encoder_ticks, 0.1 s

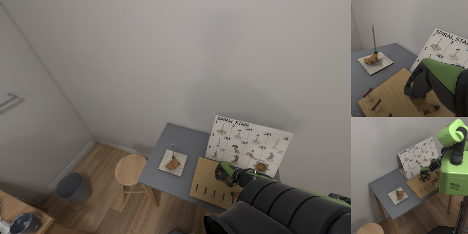R joints -47 51 106 -20 82, 278 -375 135, 15 27 -95, 89 -45 1, 3, tips 15 33 124, 16 58 126, 7 44 63, -10 42 56. Torso joints 924. Base. Head -29 46. Camera 121 -39 880, 61 -33 -72, -48 -88 0
1518,2625,3256,1818,2985,3,15,33,124,16,58,126,7,44,63,-10,42,56,924,0,0,2048,1723,2570

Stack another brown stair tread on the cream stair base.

1518,2625,3256,1817,2985,0,16,44,121,17,49,123,7,44,63,-10,42,57,924,0,0,2054,1723,2570
